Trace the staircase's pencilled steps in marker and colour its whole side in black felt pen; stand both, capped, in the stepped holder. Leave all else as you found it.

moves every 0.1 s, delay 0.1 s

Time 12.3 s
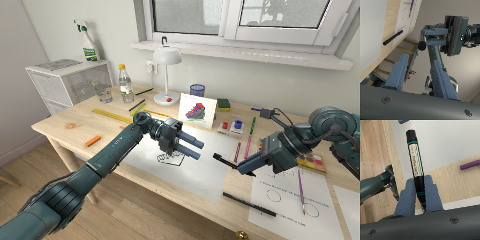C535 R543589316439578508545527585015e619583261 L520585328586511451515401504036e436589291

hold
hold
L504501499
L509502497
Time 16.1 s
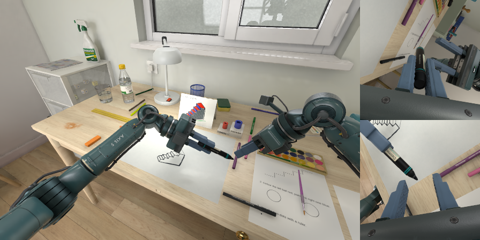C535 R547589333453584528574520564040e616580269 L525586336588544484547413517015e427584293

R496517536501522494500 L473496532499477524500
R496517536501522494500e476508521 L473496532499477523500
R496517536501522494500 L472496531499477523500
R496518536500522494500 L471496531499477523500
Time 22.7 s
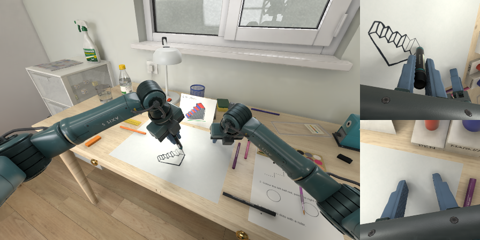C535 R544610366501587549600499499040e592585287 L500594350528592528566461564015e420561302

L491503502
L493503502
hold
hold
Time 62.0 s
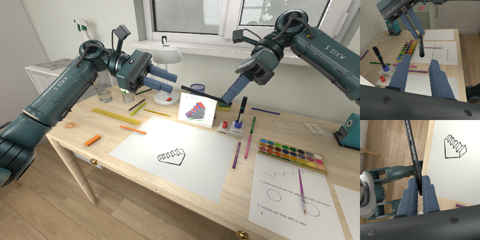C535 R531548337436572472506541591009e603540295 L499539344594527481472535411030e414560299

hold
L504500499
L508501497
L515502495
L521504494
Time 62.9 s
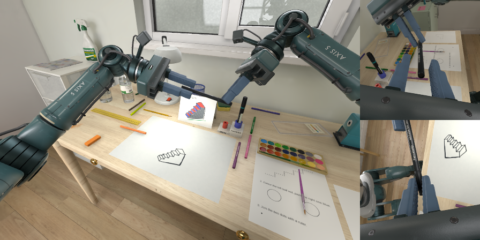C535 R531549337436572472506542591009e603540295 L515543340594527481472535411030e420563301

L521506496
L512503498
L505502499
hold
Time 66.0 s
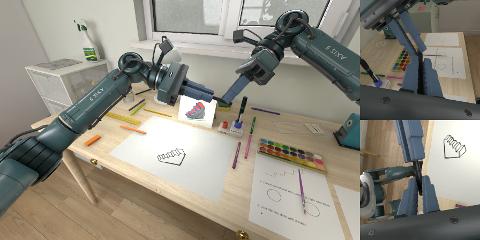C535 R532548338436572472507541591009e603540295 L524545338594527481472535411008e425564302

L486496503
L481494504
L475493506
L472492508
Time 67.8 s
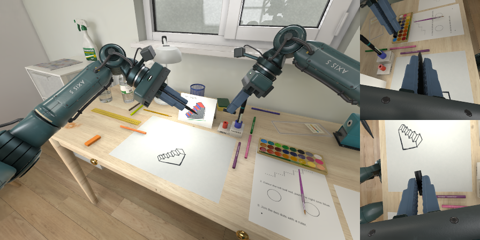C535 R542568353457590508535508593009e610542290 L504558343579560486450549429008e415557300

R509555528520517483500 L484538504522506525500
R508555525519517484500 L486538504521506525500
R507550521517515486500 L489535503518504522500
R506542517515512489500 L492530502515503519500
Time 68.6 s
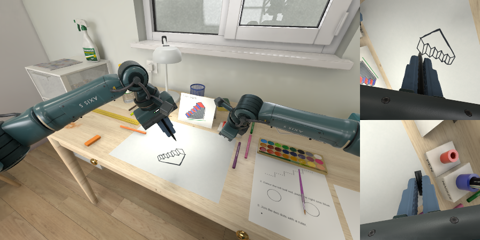C535 R548603369499584554558456569009e607552291 L496583344537592516418540458008e413553300

R500500500
hold
L500501499
R498501499 L501505496
R496502498 L502510491
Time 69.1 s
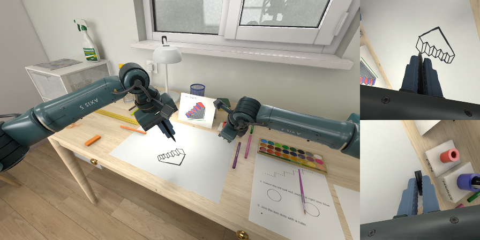C535 R549603369500584554558456568009e607552291 L496583344537592515418540459008e413553300

R493504497 L503515486
R492505497 L504519482
R491506496 L504521480
R491506496 L504521481
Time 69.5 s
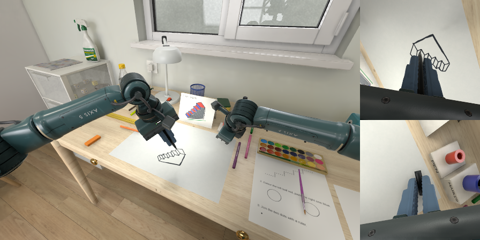C535 R546605368500584554558456568009e606553292 L497590338537592515418540458008e411557298

R493506497 L503518486
R495506498e496499503 L502514492
R498505499 L502509497
R500503500 L501505500
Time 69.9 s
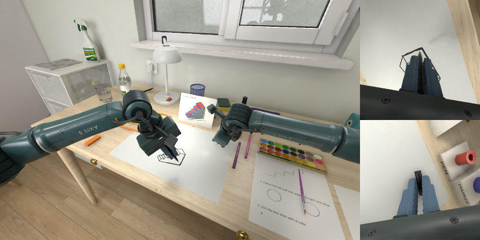C535 R543607366500584554558456568009e604554293 L498597333537592515418540458008e410561297

R500503500
R500502500
R500501500
hold
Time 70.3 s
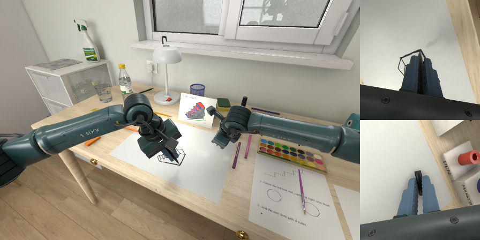C535 R543608366500584554558456568009e604554293 L498598333537592515418540458008e410561297

hold
L500501500
L500503501
L500505502500499501500
L500505503
L501505503500500500500
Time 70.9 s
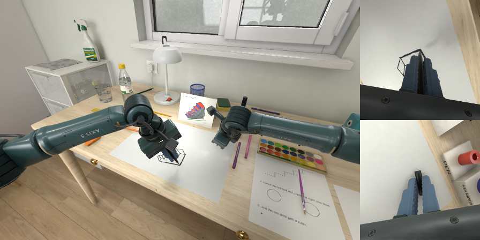C535 R543608366500584554558456568009e604554293 L498599333536592515418539458008e411561297

L501506503
L500506503
L500500499
hold
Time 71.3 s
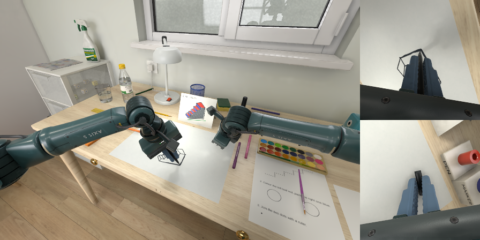C535 R543608366500584554558456568009e604554293 L499600334537592515418540458008e411562297

hold
R500500500
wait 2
R500503500 L499501500
R500506500 L499502500
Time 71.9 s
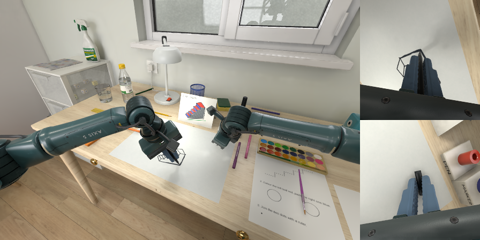C535 R543608366500584555558456568009e604554293 L499600334536592515418539458008e411562297

hold
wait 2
L499503501
L492503502
L483503504
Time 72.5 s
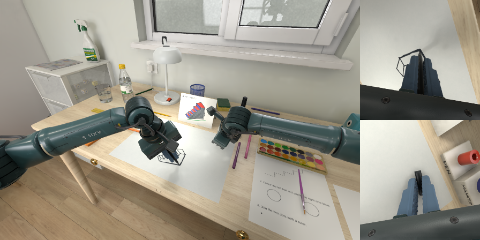C535 R543608367500584555558455568009e604554293 L498600334537592516418540458008e411562297

L478503506
L477503506
L476503506
L477503505
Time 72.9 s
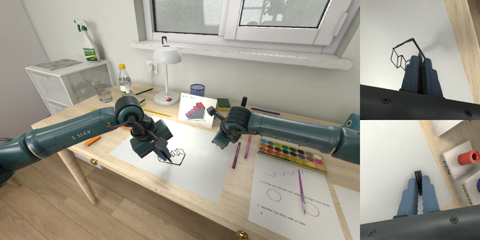C535 R543608367500584555558455568009e604554293 L490600336537591516419540458008e404562293

L477503506
L478503506
L485503504
hold
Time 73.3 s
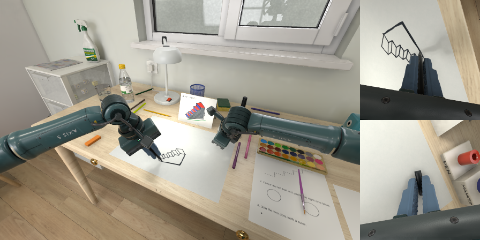C535 R543608367500584555558455568009e604554293 L482600338538591516419541458008e399561290

hold
hold
hold
L501503500
L509503499
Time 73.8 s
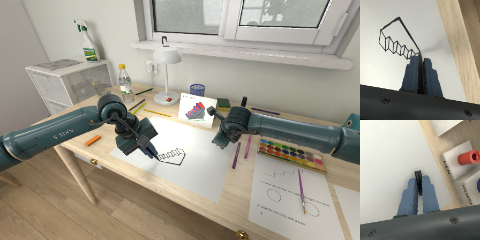C535 R543608367500584555558455568009e604554293 L481600338537592516418540458008e399561290

L518503497
L525503495
L526503494
L525503494
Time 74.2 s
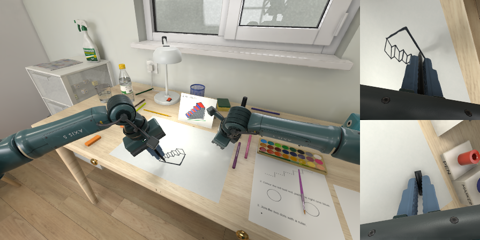C535 R543608367500584555558455568009e605554293 L488600337536592516418540458008e403561292

L525503494
L525503495
L522503495
L506503499
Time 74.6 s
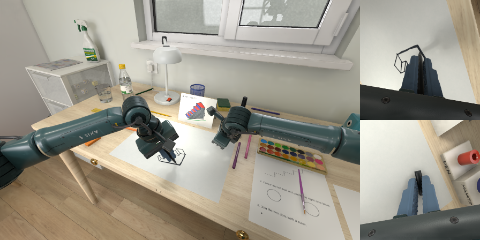C535 R543608367500584555558455568009e604554293 L498600335536592516418540458008e409562296

L488503503
L476503507
L474503507
L474503507
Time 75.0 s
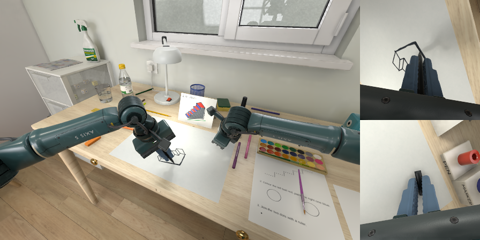C535 R543608367500584555558455568009e604554293 L493600336538591515419541458008e407562295

L473503506
L473503507
L477503506
L493503503
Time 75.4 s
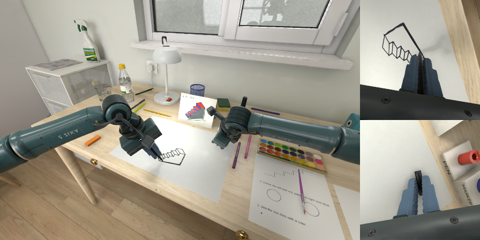C535 R543608367500584555558455568009e604554293 L482600338537591516419540458008e399561290

L512503498
L524503495
L527503494
L527503494
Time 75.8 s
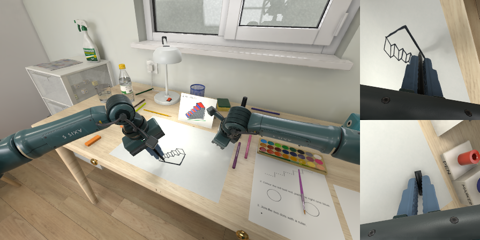C535 R543608367500584555558455568009e604554293 L489600337536592516418540458008e404561293

L526503494
L527503494
L523503495
L507503499
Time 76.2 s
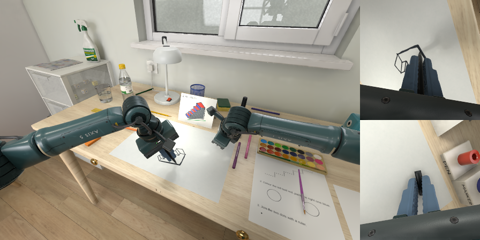C535 R543608367500584555558455568009e604554293 L499600334536592516418539458008e411562297

L488503504
L476503507
L474503507
L473503506
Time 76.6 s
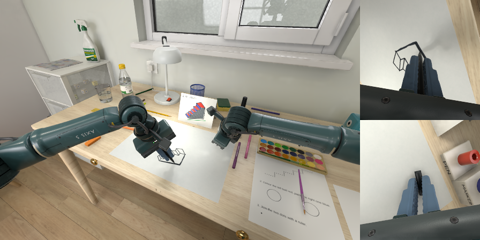C535 R543608367500584555558455568009e604554293 L493600336538591515419540458008e408562295

L473503507
L473503507
L477503506
L492503502
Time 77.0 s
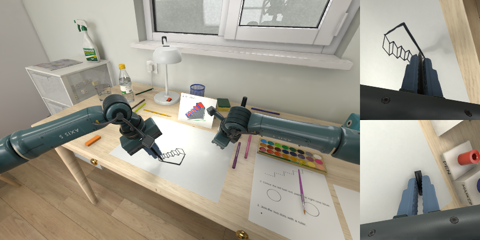C535 R543608367500584555558455568009e604554293 L482600339537591516418540458008e400561290

L510503499
L523503496
L526503495
L525503494
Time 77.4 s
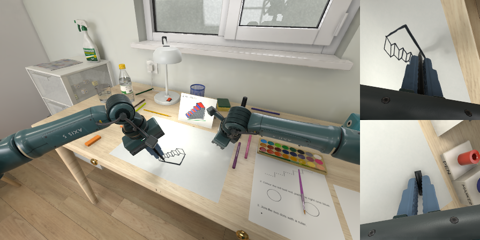C535 R543608367500584555558455568009e604554293 L488600337536592516418540458008e404561293

L525503494
L525503494
L524503495
L516503497
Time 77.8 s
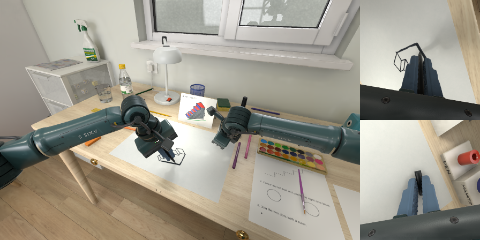C535 R543608367500584555558455568009e604554293 L498600335536592516418540458008e411562297

L507503499
L502503500
hold
hold
hold
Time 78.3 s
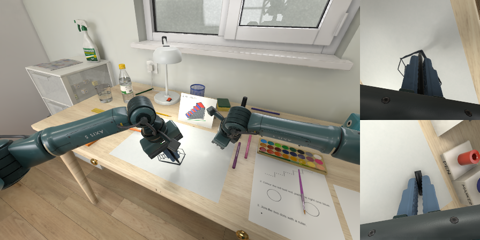C535 R543608367500584555558455568009e604554293 L499600335536592516418540458008e412562298

L492503502
L482503505
L475503507
L474503507
L474503507
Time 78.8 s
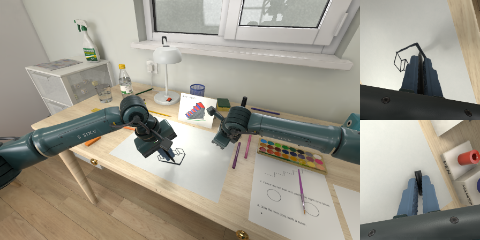C535 R543608367500584555558455568009e604554293 L493600336537591515419540458008e406562294

L475503506
L475503506
L477503506
L494503503
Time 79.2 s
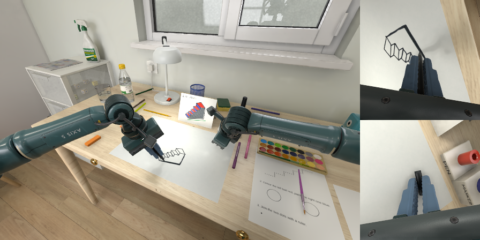C535 R543608367500584555558455568009e604554293 L483600339537591516418540458008e400561290

L512503498
L524503495
L526503494
L526503494
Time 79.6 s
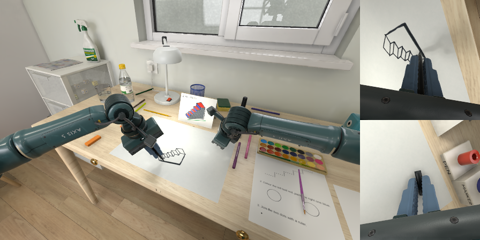C535 R543608367500584555558455568009e604554293 L487600338536592516418540458008e404562293

L527503494
L527503494
L523503495
L507503499
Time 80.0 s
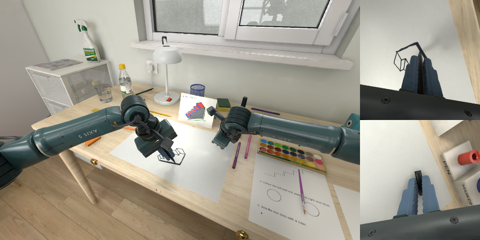C535 R543608367500584555558455568009e604554293 L498600335536592516418539458008e411562297

L488503504
L476503506
L473503507
L474503507
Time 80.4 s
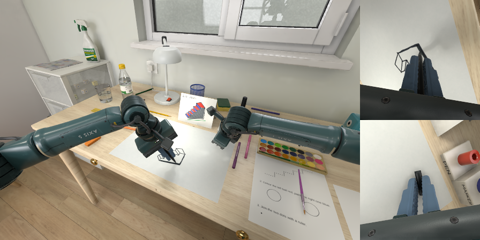C535 R543608367500584555558455568009e604554293 L494600336538591515419541458008e408562295

L473503507
L473503506
L476503506
L493503503
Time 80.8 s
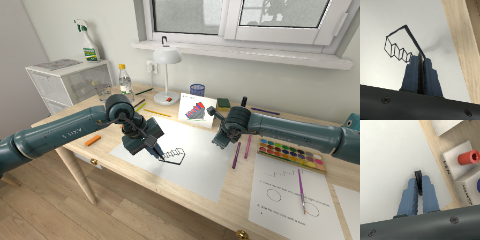C535 R543608367500584555558455568009e604554293 L483600339537591516419540458008e400561290

L512503498
L524503495
L527503494
L527503494
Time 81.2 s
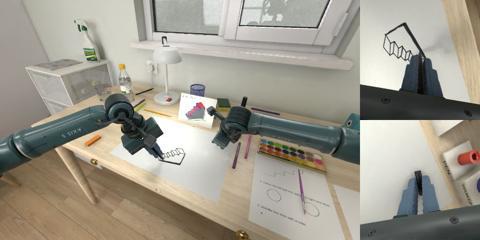C535 R543608367500584555558455568009e604554293 L486600338536592516418540458008e403561292

L527503494
L526503494
L524503495
L507503499
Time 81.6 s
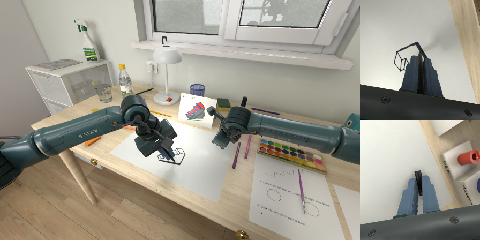C535 R543608367500584555558455568009e604554293 L498600336536592516418539458008e412562297

L488503504
L476503506
L473503507
L473503507
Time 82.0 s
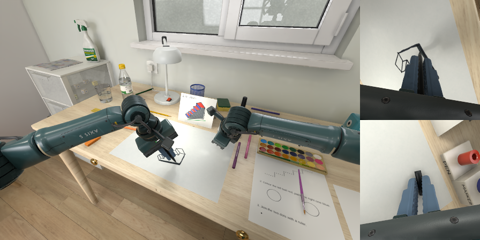C535 R543608367500584555558455568009e604554293 L495600336538591515419540458008e408562296

L473503507
L474503506
L477503506
L493503503
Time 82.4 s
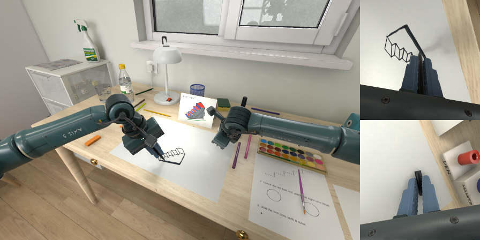C535 R543608367500584555558455568009e604554293 L483600339538591516419541458008e400561290

L511503498
L522503495
L525503494
L525503495
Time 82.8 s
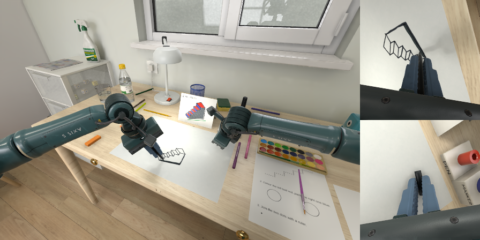C535 R543608367500584555558455568009e604554293 L487600338536592516418540458008e404562293

L526503494
L526503494
L524503495
L516503497
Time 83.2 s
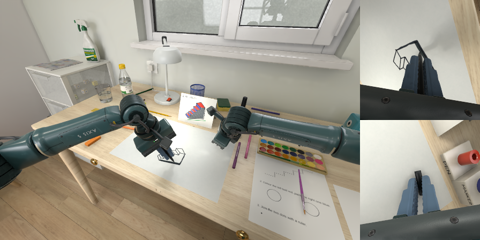C535 R543608367500584555558455568009e604554293 L496600336536592516418540458008e409562296

L507503499
hold
hold
L492503502
L482503505
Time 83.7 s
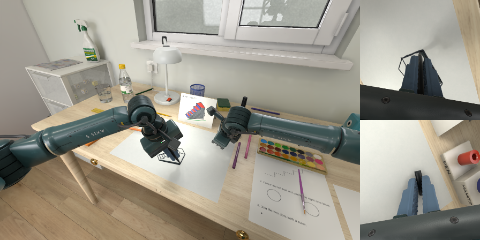C535 R543608367500584555558455568009e604554293 L499600336537592516418540458008e411562297

L475503507
L474503507
L474503506
L474503506
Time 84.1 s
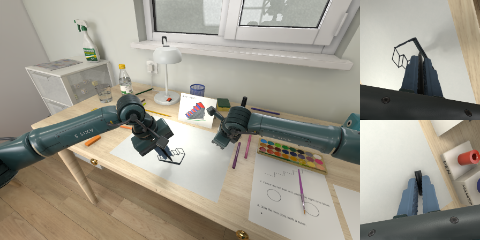C535 R543608367500584555558455568009e604554293 L492600338537591516418540458008e406562294

L474503507
L478503506
L494503502
L512503498
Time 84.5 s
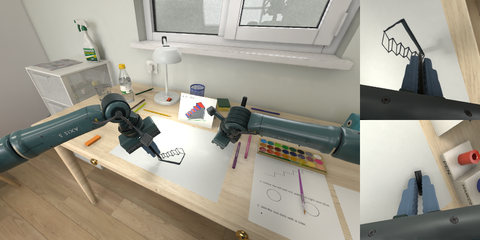C535 R543608367500584555558455568009e604554293 L482600340537591516419540458008e400561291

L524503495
L527503494
L527503494
L527503494
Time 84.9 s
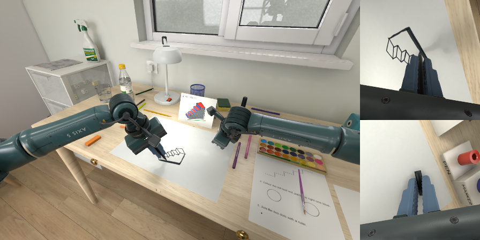C535 R543608367500584555558455568009e604554293 L489600338536592516418539458008e405562294

L527503494
L524503495
L507503499
L488503504
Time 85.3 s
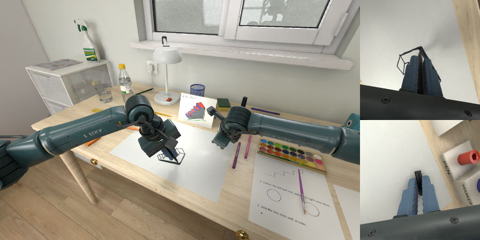C535 R543608367500584555558455568009e604554293 L499600336536592516418539458008e412562298

L476503506
L473503507
L473503507
L473503507
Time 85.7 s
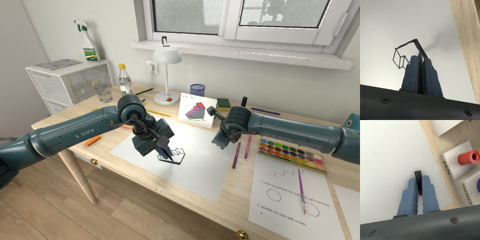C535 R543608367500584555558455568009e604554293 L491600338538591516419541458008e405562294

L473503507
L476503506
L493503502
L512503498
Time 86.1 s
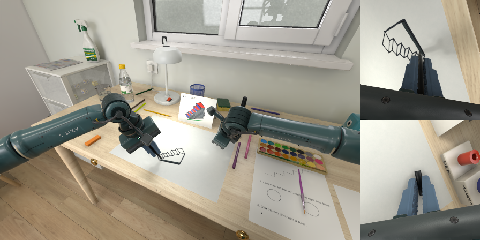C535 R543608367500584555558455568009e604554293 L482600340537591516419540458008e400561291

L524503495
L527503494
L527503494
L527503494
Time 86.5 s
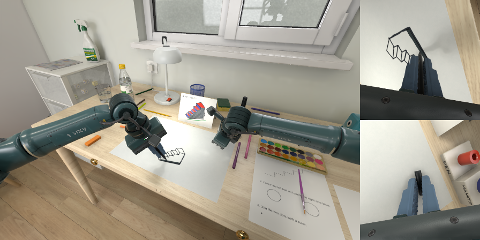C535 R543608367500584555558455568009e604554293 L490600338536592516418539458008e407562295

L528503494
L524503495
L507503499
L488503504
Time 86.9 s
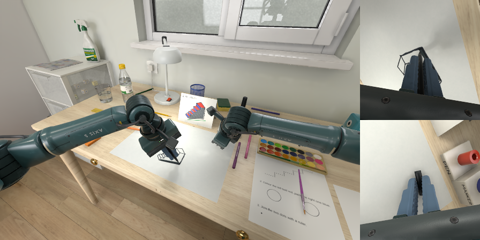C535 R543608367500584555558455568009e604554293 L499600336536592516418539458008e412562298

L476503507
L473503507
L473503507
L473503507
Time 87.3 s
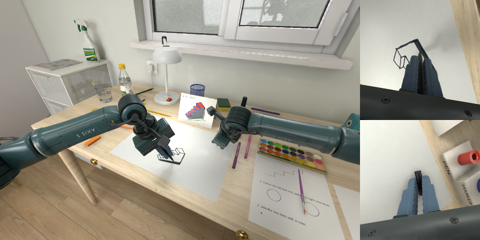C535 R543608367500584555558455568009e604554293 L491600338538591516419541458008e405562294

L473503507
L476503506
L492503503
L511503498
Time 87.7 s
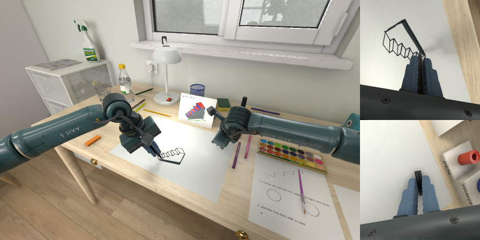C535 R543608367500584555558455568009e605554293 L482600340537591516419540458008e401561291

L522503496
L525503494
L525503495
L526503494
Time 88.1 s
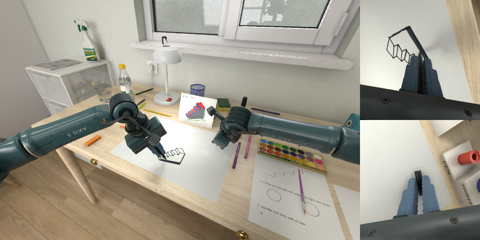C535 R543608367500584555558455568009e605554293 L490600339536592516418540458008e407562295

L526503494
L524503495
L516503497
hold
